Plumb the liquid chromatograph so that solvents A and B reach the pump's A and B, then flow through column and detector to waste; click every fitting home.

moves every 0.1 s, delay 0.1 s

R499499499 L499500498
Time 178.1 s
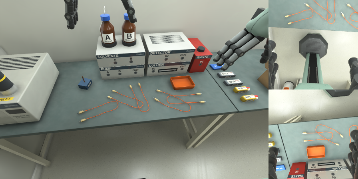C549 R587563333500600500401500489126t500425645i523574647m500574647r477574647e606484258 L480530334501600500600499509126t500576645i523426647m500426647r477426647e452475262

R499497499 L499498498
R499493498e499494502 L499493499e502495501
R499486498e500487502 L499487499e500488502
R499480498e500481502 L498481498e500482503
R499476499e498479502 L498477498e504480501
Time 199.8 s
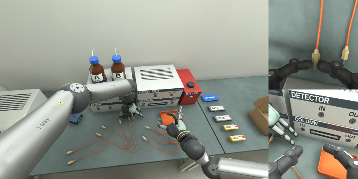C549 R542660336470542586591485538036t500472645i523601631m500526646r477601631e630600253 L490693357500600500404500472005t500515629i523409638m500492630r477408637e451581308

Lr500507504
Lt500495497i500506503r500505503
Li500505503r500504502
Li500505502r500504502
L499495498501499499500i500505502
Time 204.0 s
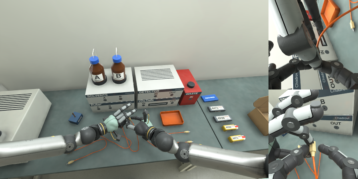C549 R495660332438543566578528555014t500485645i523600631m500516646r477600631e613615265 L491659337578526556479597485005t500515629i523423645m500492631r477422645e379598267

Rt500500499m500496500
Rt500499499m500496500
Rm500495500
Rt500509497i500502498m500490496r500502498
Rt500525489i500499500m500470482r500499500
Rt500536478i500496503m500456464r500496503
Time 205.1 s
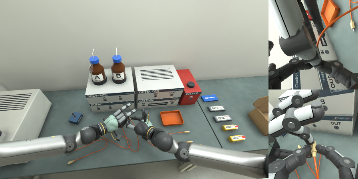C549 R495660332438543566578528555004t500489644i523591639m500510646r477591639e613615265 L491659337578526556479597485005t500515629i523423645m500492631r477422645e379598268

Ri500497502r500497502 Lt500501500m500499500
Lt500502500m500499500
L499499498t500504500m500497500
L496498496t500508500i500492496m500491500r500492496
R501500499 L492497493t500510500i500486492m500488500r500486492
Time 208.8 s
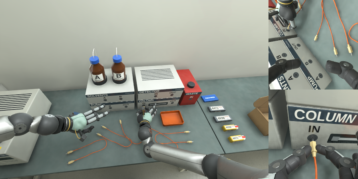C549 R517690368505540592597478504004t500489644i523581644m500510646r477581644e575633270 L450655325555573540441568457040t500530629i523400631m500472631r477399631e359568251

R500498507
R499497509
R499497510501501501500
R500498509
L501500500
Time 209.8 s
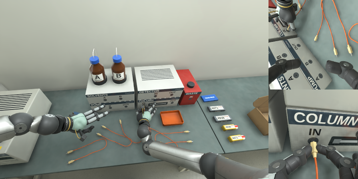C549 R517690371506540591598478503003t500490643i523581644m500511646r477581644e573633271 L450655326555573540441568457040t500530629i523400631m500472631r477399631e359568253

R499496515
R499495516
R499497513t500532478m500449457
R499496515e498496511
Re498496510
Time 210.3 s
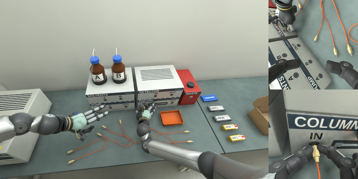C549 R516690373506540591598478503003t500492642i523582644m500513646r477581644e572633273 L450655326555573540441568457040t500530629i523400631m500472631r477399631e359568253

R499497515501499500500
R500497510
R501498505
R501498505
R501498505
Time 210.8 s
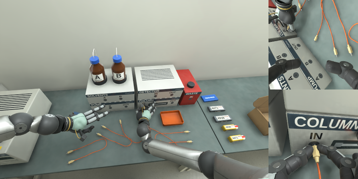C549 R517690372506540592598478503003t500492642i523582644m500513646r477581644e573632272 L450655326555573540441568457040t500530629i523400631m500472631r477399631e359568252

hold
hold
hold
hold
hold
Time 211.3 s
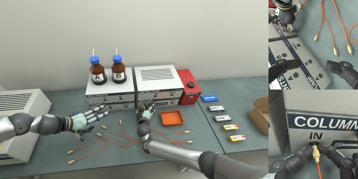C549 R517690372506540592598478503003t500492642i523582644m500513646r477581644e573632272 L450655325555573540441568457040t500530629i523400631m500472631r477399631e359568252

hold
hold
hold
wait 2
R501499504
R501500503
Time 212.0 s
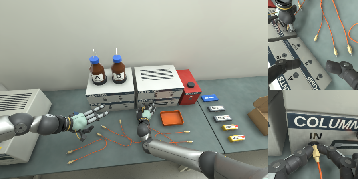C549 R517690372506540592598478503003t500492642i523582644m500513646r477581644e573632272 L450655325555573540441568457040t500530629i523400631m500472631r477399631e359568252

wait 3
Rt500517491m500469483
R501499502t500501500m500499500
Rt500499500m500500501
hold
Rt500499500m500499500
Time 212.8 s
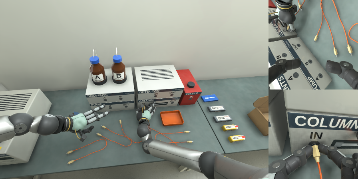C549 R517690372506540592598478503007t500490642i523582644m500515647r477581644e573632272 L450655325555573540441568457040t500530629i523400631m500472631r477399631e359568252

R502499500m500500499
R504499489t500498500m500502500
R506500477t500498499
R506500480m500501500
hold
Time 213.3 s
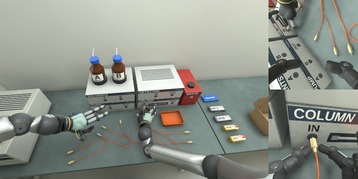C549 R518690365506540592598478504011t500488642i523582644m500516647r477581644e576633268 L450655325555573540441568457040t500530629i523400631m500472631r477399631e360568251

Rt500497502i500510494r500510494
R500500499t500496503i500515490r500516490
Rt500495503i500520486m500498500r500520486
R501500499t500500502m500495500
R501500500t500503501m500495500
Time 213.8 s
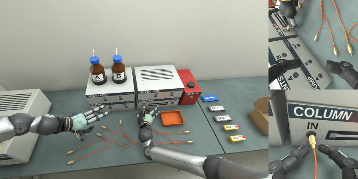C549 R518690365506540592598478503015t500484644i523597634m500516647r477598633e576633267 L450655325555573540441568457040t500530629i523400631m500472631r477399631e359568251

R501500500m500495500
Rt500505500m500495500
Rt500505500m500495500
Rt500505500m500495500
Rt500501500m500499500
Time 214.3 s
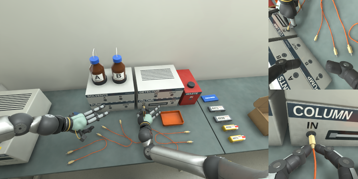C549 R518690365506540592598478503003t500489645i523602629m500509647r477602630e576633268 L450655325555573540441568457040t500530629i523400631m500472631r477399631e359568251

Rt500509496i500498501m500485493r500499500
Rt500517491i500496504m500473485r500497503
Rt500523487i500494505m500465477r500494505
Ri500494505m500467478r500493505
Ri500494505r500493505
R501499501t500517492i500494505m500474485r500493505e500498505
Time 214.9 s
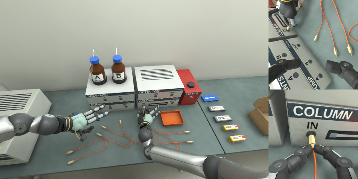C549 R518690365506540592598478503000t500491644i523597634m500507646r477596635e576633268 L450655325555573540441568457040t500530629i523400631m500472631r477399631e359568251

R500499504t500511495i500493505m500482491r500493504
R500499507r500493504
R500498509t500513494m500479489r500494503
R501496512t500515493i500497502m500475487r500494503
R501496514t500517491i500497502m500472484r500494503
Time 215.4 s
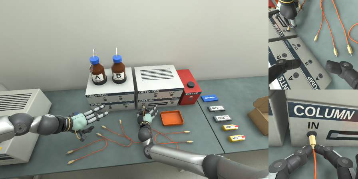C549 R518691367506540592597478504000t500491644i523589640m500508646r477585642e576633270 L450655325555573540441568457040t500530629i523400631m500472631r477399631e359568252

R500495516t500519490m500470482r500494503
R499494518t500521489m500467479
R499494519m500470481
R499491519
R500489517
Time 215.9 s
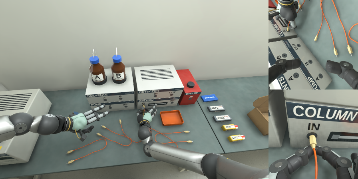C549 R517692369506541591597477504000t500494643i523586642m500504644r477578645e574633271 L450655326555573540441568457040t500530629i523400631m500472631r477399631e359568253

R500488508t500518490
R500489499
R501490493
R501492490
R501493487t500520489
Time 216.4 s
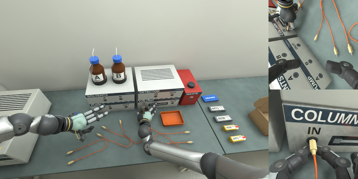C549 R518692369506541591597478504000t500492644i523586642m500503645r477578645e574632269 L450655324555573540441568457040t500530629i523400631m500472631r477399631e359568250

R501494490m500471480
Rt500520489m500472481
hold
hold
R500497500
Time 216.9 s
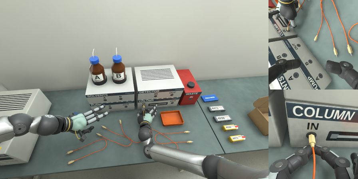C549 R518691367506540592597478504000t500492644i523586642m500502645r477578645e575633268 L450655325555573540441568457040t500530629i523400631m500472631r477399631e359568251

Rt500515492i500504497m500479486r500505497e501499504
Rt500501498i500508495m500496496r500514492
Rt500491501i500514489m500511501r500518490
Rt500489501i500513490m500513501r500517489
R501497499m500513502r500513491
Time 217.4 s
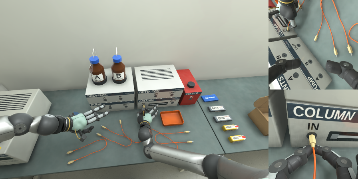C549 R518691367506540592598478504000t500491644i523593637m500505645r477589639e576633269 L450655325555573540441568457040t500530629i523400631m500472631r477399631e359568251

R502500497t500492501i500505495m500509501r500508493
R502502495t500497500m500503500
Rt500499500
Rm500499500
Ri500500501r500502498
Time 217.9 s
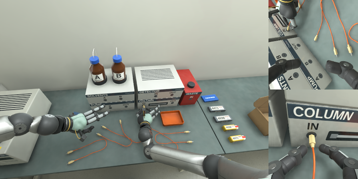C549 R518690366506539592598478503019t500481645i523602629m500518646r477599632e576633269 L450655325555573540441568457040t500530629i523400631m500472631r477399631e359568251

hold
Rt500502500i500500501m500499500r500504497
R500499499t500505500m500495500
R500498500t500505500
Rt500505500i500501499m500495500
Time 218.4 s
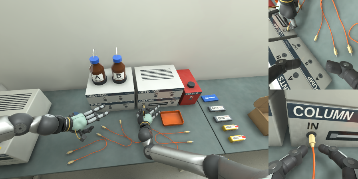C549 R518690366506539592598478503016t500482645i523602630m500516647r477601631e576633269 L450655325555573540441568457040t500530629i523400631m500472631r477399631e359568251

Rt500505500m500495500
Rt500505500m500495500
Rt500505500m500495500
Rt500505500m500495500
Rt500503499i500501499m500495498
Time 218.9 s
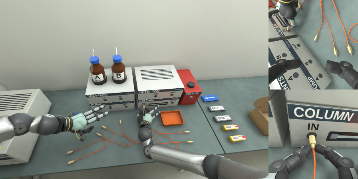C549 R518690366506540592598478503003t500489645i523601630m500509647r477602629e576633269 L450655325555573540441568457040t500530629i523400631m500472631r477399631e359568251

Rt500508496i500498501m500487493r500496503
Rt500515493i500495504m500478489r500494505
Rt500515493i500493506m500478489r500494505
R500499501t500515493i500494504r500494505
R500497504t500511495i500495503m500485492r500494505
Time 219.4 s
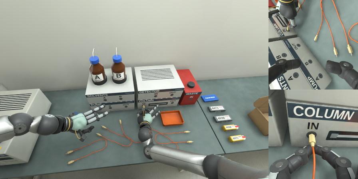C549 R518691366506540592597478504000t500493644i523594637m500503645r477597634e576633269 L450655325555573540441568457040t500530629i523400631m500472631r477399631e359568251

R500496507r500493505
R500495509t500512494i500494504m500482490r500493505
R500494511t500514493i500493504m500479488
R500494513t500516491m500475485r500496503
R500493516t500519490m500472483r500498501
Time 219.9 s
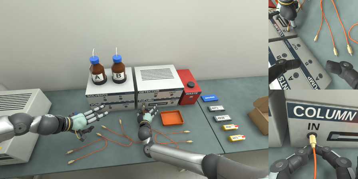C549 R518691368506540591597478504000t500493644i523585642m500504645r477588640e575633270 L450655325555573540441568457040t500530629i523400631m500472631r477399631e359568252

R500492518t500520489i500496502m500470481r500499500
R499491520r500501499
R499489520i500497501
Ri500498501
R500487506t500519489i500497501
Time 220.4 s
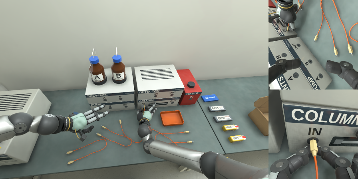C549 R517692371506541591597477504000t500494643i523581644m500503645r477584643e574632270 L450655325555573540441568457040t500530629i523400631m500472631r477399631e359568251

R500488500
R501490493e504499500
R501492489t500521488m500471480e505499499
R500493486
R500493488m500470479
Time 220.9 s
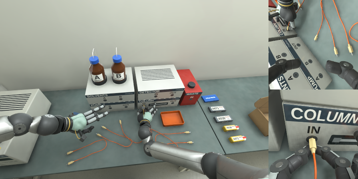C549 R518692367506540591597478504000t500492644i523578645m500502645r477584643e575632268 L450655324555573540441568457040t500530629i523400631m500472631r477399631e359567250

Rt500522488
hold
Rm500471480
R500496500
Rt500514492i500506497m500480487r500508495
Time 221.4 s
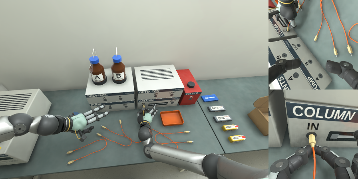C549 R518691367506540592597478504000t500492645i523578645m500503645r477584643e575633269 L450655325555573540441568457040t500530629i523400631m500472631r477399631e359568251

R500496499t500500498i500516491m500498497r500514490
Rt500490500i500518489m500512500
Rt500490500m500514501r500513489
Rt500489501i500511492m500515502r500510491
Rt500492501i500508494m500508501
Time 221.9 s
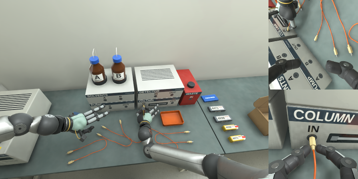C549 R518690367506539592598478503015t500484644i523597634m500516646r477597634e576633270 L450655325555573540441568457040t500530629i523400631m500472631r477399631e359568251

R502501497t500497500i500506495m500502500r500507494
R502499496m500499500
R502498496t500501500r500504496
hold
Rm500499500
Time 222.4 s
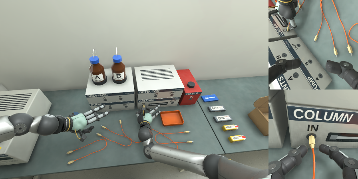C549 R518689366506539592598478503019t500481645i523602629m500518647r477602629e576633269 L450655325555573540441568457040t500530629i523400631m500472631r477399631e359568251

hold
Rt500501500m500498500
R501499500t500505500m500495500
hold
R501498500t500505500m500495500
Rt500505500m500495500
Rt500505500m500495500
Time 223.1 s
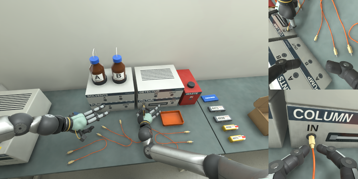C549 R518689366506540592598478503010t500485645i523603629m500513647r477603629e576633269 L450655325555573540441568457040t500530629i523400631m500472631r477399631e359568251

Rt500505500m500495500
Rt500499500m500495500
Rt500504498i500499501m500493497r500499501
Rt500514494i500496504m500480490r500497503
Rt500522489i500494505m500469481r500494505
Rt500524487i500494505m500467478r500494505
